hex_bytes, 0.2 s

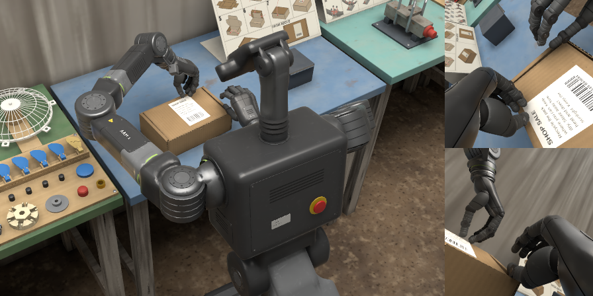R 47 1110 1349, -45 42 79, -20 -91 37, 16, tips 16 31 124, 21 62 125, 4 62 125, -13 63 122, -28 65 109. L -74 1120 1397, -2 100 -2, -86 -3 -51, 7, tips 15 -36 124, 21 -59 126, 4 -58 125, -12 -58 122, -27 -60 109. Base. Camera 1211, 2 69 72, 100 -3 0

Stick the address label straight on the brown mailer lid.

7F08F67BE800800800A1E7F67CC80280082680080082C80780082580080082680080A83370E800800800E638018278008047E67FF8007D78008007D98008007D9800800800800
